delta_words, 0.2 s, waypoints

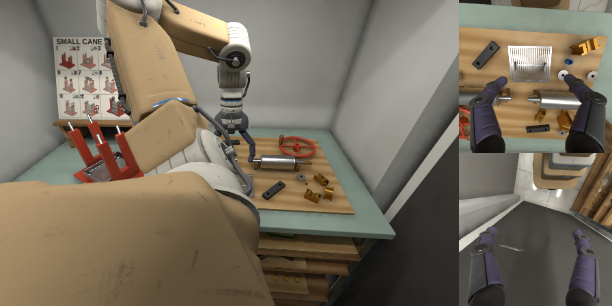R 349 181 -248, 0 100 0, -17 0 99, 126, tips 0 -74 146, 0 74 147. L 4 368 474, -1 99 -15, -100 -1 -3, 99, tips 0 58 146, 0 -57 146. Base. Head 80 36. Camera 479, 0 59 81, 100 0 0

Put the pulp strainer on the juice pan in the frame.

R right 0 tipaway 0 L right 14 down 20 near 7 cw 2 open 1t500500500i500500500 B500500500
